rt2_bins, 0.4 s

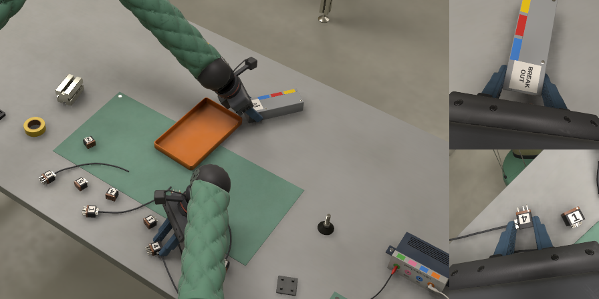R 609 134 19, -54 -17 -82, -30 95 0, 30. L 874 551 20, 55 14 -82, 23 -97 0, 56. Camera 624 -782 1411, 9 65 -76, 99 -10 3

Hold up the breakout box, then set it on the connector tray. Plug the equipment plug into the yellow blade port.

0 129 128 143 131 116 141 255 127 128 153 120 136 137 149
